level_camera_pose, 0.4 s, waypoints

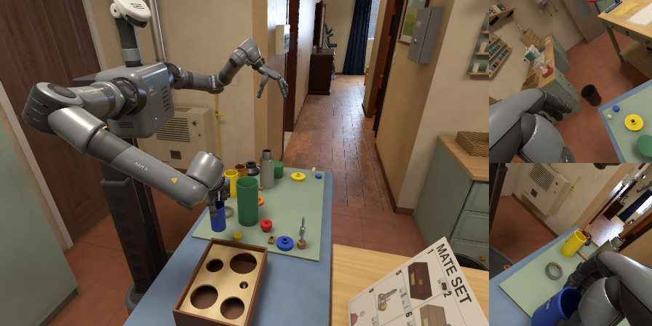R -104 487 658, 0 100 3, 14 -3 99, 40, tips 17 17 124, 26 74 125, 6 74 124, -13 40 60. L 115 287 1219, 0 100 0, -99 0 11, 96, tips 17 13 122, 29 -106 123, 6 -107 125, -18 -107 121. Base. Camera 663, -2 46 89, 100 4 0
R474622414500600503514497599040t500500500i500500500m500500500r500500500 L529572555500600500401500511096t500500500i500500500m500500500r500500500 B500500500

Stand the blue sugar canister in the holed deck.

R473621392499600503497497600025t502526493i499486497m500486496r500501498
